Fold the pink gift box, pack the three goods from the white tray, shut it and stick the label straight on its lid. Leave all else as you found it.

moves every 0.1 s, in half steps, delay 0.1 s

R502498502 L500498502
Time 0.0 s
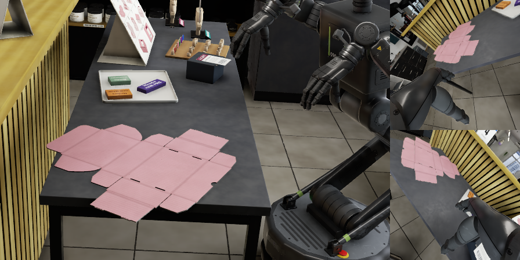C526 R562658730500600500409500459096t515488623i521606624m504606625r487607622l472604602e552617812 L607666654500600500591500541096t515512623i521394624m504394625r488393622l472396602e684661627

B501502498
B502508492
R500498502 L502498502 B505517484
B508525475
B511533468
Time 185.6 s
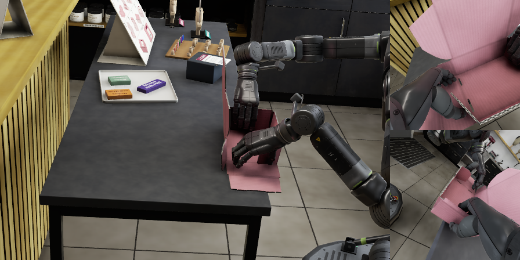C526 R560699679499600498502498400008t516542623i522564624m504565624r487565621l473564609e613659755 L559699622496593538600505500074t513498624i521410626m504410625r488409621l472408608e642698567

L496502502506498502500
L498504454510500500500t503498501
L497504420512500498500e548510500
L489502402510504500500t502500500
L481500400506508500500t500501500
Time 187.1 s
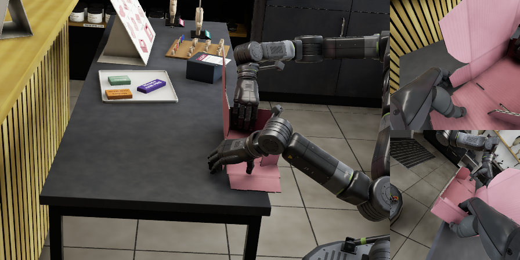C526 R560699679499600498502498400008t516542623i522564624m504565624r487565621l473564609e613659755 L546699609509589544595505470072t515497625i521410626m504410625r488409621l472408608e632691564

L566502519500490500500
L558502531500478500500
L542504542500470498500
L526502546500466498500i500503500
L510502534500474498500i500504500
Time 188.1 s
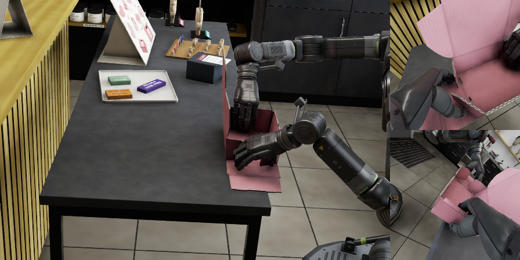C526 R560699679499600498502498400008t516542623i522564624m504565624r487565621l473564609e613659755 L561699619497589545600505495072t515497625i521410625m504410625r488409621l472408608e647699567

L497504560478488500500i501493500m500494500r499493500l500495498e448488500
L497504560474492500500t501505500i501493500r500495500e434484503
L497504556472496500500t504504500i501495499r500498500
L496502552474498500500t507503500r501501500
L498504546478498498500
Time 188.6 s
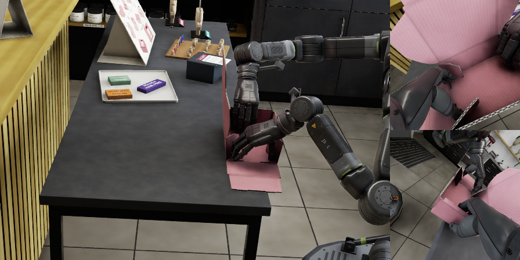C526 R560699679499600498502498400008t516542623i522564624m504564624r487565621l473564609e613659755 L560700631494597525600505501086t511503625i521403625m504403625r487401622l472402606e634695567

L498502538482498500500t503496501i500502501m500502500
L498502522488500500500t501490501i500506501m500503500
hold
hold
Lt501496500m500499500
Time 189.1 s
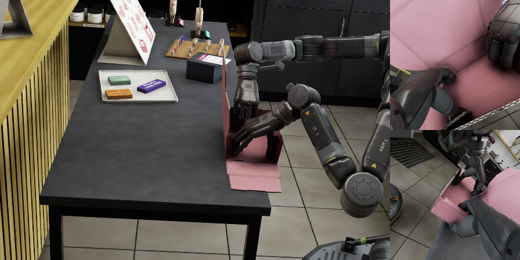C526 R560699679499600498502498400007t516542623i522564624m504565624r487565621l473564609e613659755 L561700637495599514600505501076t515498625i521407626m504406625r488402622l472402606e621693571

Lt501499500i500499500
Lt500501500i500498500m500498500
Lt500502500
Lt500503500i500498500
Lm500498500
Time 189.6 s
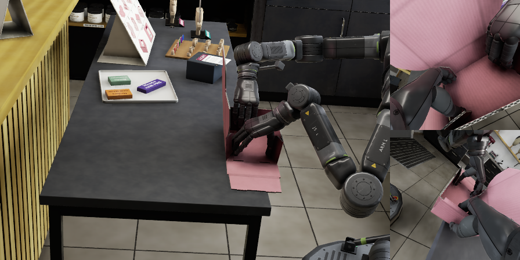C526 R560699679499600498502498400007t516542623i522564624m504565624r487565621l473564609e613659755 L560700637495599514600505501077t515498625i521406626m504406625r488402622l472402606e621693571

Li500499499
Lt500503499
hold
Li500499500
Lt500503500m500498500
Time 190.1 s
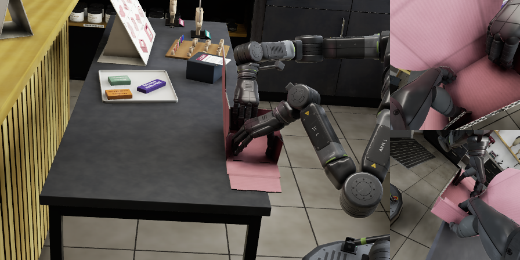C526 R560699679499600498502498400007t516542623i522564624m504565624r487565621l473564609e613659755 L560700637495599514600505501079t515499625i521405625m504405625r488402622l472402606e621693571

hold
hold
hold
hold
L496502470514500500500
L495500442526502500500
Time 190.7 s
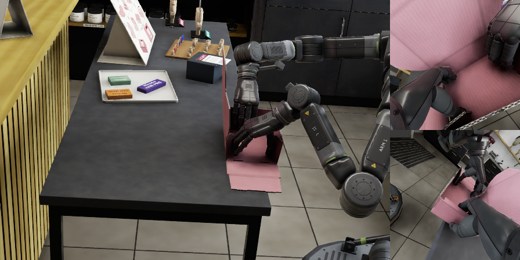C526 R560699679499600498502498400007t516542623i522564624m504565624r487565621l473564609e613659755 L560700637495599515600505501079t515499625i521404626m504405626r488402622l472402606e621693571

L495498434526502502500
L495498444522500502500
L496498456516500500500
L498498460514500500500t500502500
L498496456514500500500t500502500i500499500
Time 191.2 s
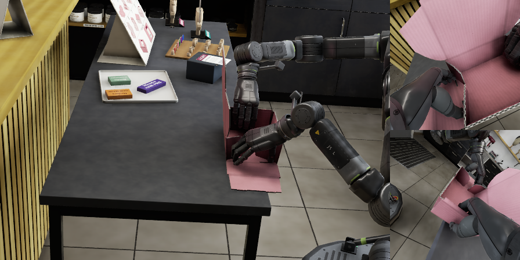C526 R560699679499600498502498400007t516542623i522564624m504564624r487565621l473564609e613659755 L560700623495594534600505501082t515501625i521404626m504404625r488402622l472402606e640694565

L498494450512500500500
L498496464508500500500
hold
hold
L496500502
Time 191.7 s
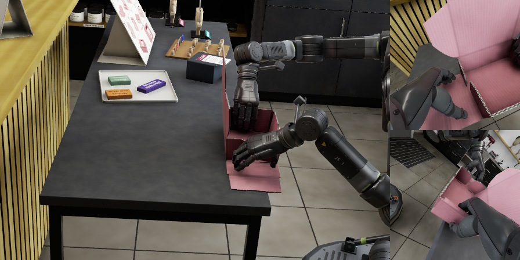C526 R560699679499600498502498400007t516542623i522564624m504564624r487565621l473564609e613659755 L560699615495591541600505502085t515503625i521404626m504404625r488402622l472402606e647696565

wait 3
L496502502
hold
L496502502
hold
hold
L502486498512504502500t500501500i500499500m500499500r500499500l500499500
L508472496524508504500
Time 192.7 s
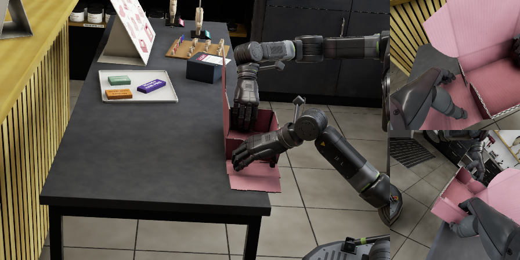C526 R560699679499600498502498400007t516542623i522564624m504564624r487565621l473564609e613659755 L560699616494591541600505502084t515503625i521404626m504404625r488402622l472402606e647696565

L512462496532510506500
L514458496534510506500
L512458498534510506500
L512458502536510506500
L508458506536512506500
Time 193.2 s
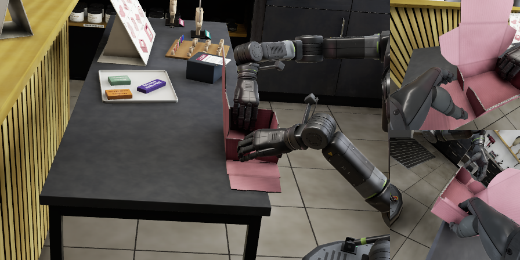C526 R560699679499600498502498400007t516542623i522564624m504564624r487565621l473564609e613659755 L563689615494577563599511496086t514504625i521402626m504403625r488401622l472403606e651701569

L504458510536512506500
L494466518536510506500
L484476528536510506500
L472494532536510506500
L466508532534510506500
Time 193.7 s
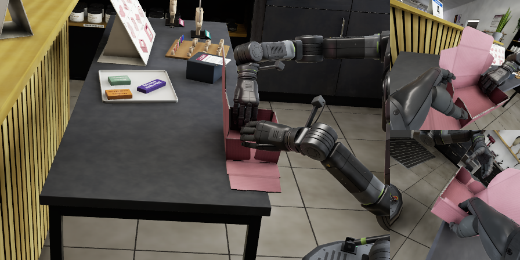C526 R560700679499600498502498400007t516542623i522564624m504564624r487565621l473564609e613659755 L564679620498553585598519491086t514504625i521402626m504403625r488401622l472403606e650707576

L476516532524506504500
L488516528
L496518518
L498520508498500500500
L498524502
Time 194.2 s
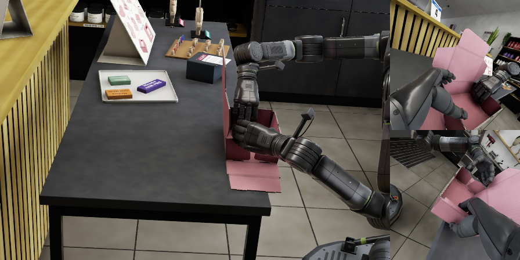C526 R560700679499600498502498400007t516542623i522564624m504564624r487565621l473564609e613659755 L560681627500538593597524490086t514504625i521402626m504403625r488401622l472403606e647712584

L498522500
L498516500t498501500
Lt496497500i500502500m500501500
Lt496493501i500505501m500502500
Lt496490501i500506501m500503500
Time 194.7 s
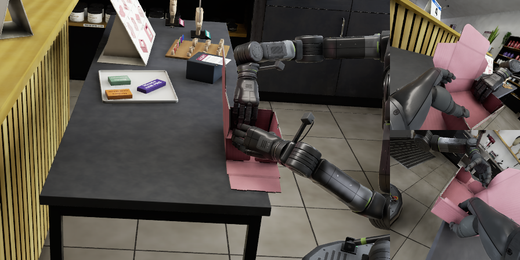C526 R560700679499600498502498400007t516542623i522564624m504564624r487565621l473564609e613659755 L560684627500538593596524490085t520503626i521403626m504403625r490400621l472403606e649713585

hold
Lt497498500i500501500m500501500
Lt498503499i500498500m500499500
Lt498505499i500497499
R498502500502500498500t502519491i499490497m500496499r500498500 Lt498507499i500496499m500498500
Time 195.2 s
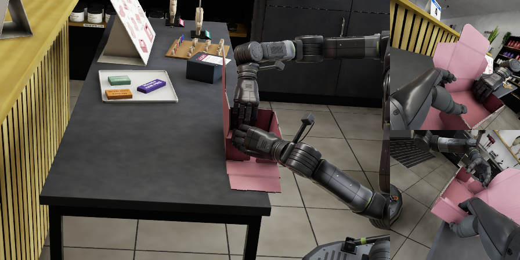C526 R560700679499600498502498400007t516542623i522564624m504564624r487565621l473564609e613659755 L560684627500538592596525490073t517494626i521408626m504405625r490400621l472403606e649713585

R500506498504502498500t499500500i500499500m500499500r500499500l500500501 Lt498506499
R502506496504504498500t500499500i500501500m500501500r500501500l500501500
R504500496t500500499r500502500l500502500 Lt497503499
R504498498t500501499i500502500m500502500r500503500l500503499 Lt497503499i500499500
R504498496t501501499i500502500m500502500r500503500l500503500
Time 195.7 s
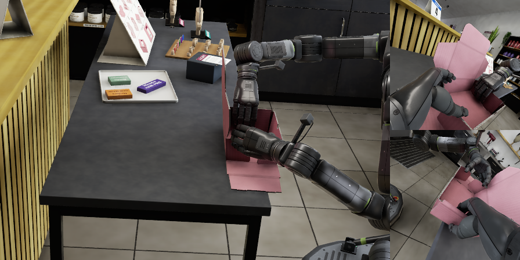C526 R560699678500600500500500400014t516537624i522566625m504566624r487566621l473564609e613658754 L559684627500538592596525490081t518500626i521404626m504403625r490400621l472403606e649713585

R502498494t500488500i500510500m500510500r500509500l500509500 Lm500499500
R502498492t500484500i500512501m500512501r500507500
R502498492t500483499i499512500m501512500r500504500
R502500494t499493500i499507500m501507500r500499500
R502500496t499499500i500499500m500499500
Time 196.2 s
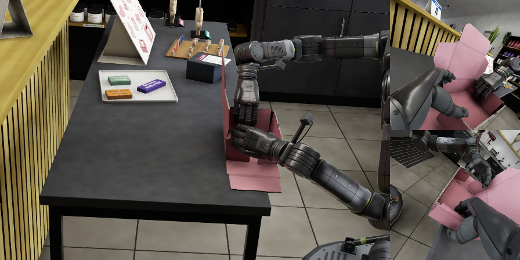C526 R560698676501600500500500400042t516522624i521579625m504579625r487575621l473574609e613658753 L559684627500538592596524490083t518501625i521403625m504403625r490400621l472403606e649713585

R502500496i500495500m500495501
R500500496t500502501i500493501m500493501r501499501
Ri500494500m500494500
Rm500496500
R502500502m500497500
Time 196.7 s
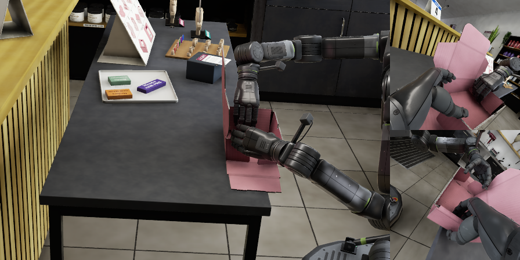C526 R560699675501600500500500400039t515521624i521575626m504575626r488573622l473574609e612658752 L559684627500538592596524490084t518501625i521403625m504403625r490400621l472403606e649713585

Ri500498500
Ri500498500m500498500r499500500
hold
R504498502
R506498504m500498499
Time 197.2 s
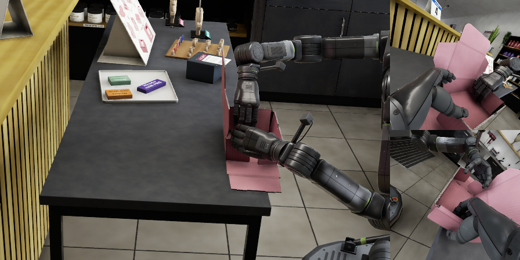C526 R560699675501600500500500400036t515521625i521573626m504573626r487573622l473574609e612658752 L559684627500538592596524490084t518501625i521403625m504403625r490400621l472403606e649713585

hold
hold
hold
L502506504t497498500i500503500m500503500r497509500l500505502
L502506506500500500500t498484501i499510501m500507500
